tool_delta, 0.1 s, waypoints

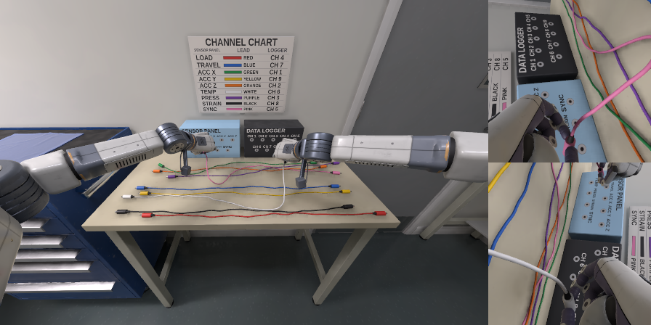R 173 350 547, 37 67 64, -87 0 49, 2, tips 18 35 106, 19 60 108, 6 45 63, -10 43 56, -22 41 51. L -171 350 608, -28 67 69, -92 1 -39, 3, tips 18 -33 106, 18 -58 108, 6 -45 64, -10 -42 56, -22 -41 51. Base. Head 0 34. Camera 432, 0 55 83, 100 0 0

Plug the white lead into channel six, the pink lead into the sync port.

R503620513463499468498t501509496i501491495r500500500l501500501 L527412496527500526497t500497498i501504499m500500500r501501500l501501501 B500500500 E501501
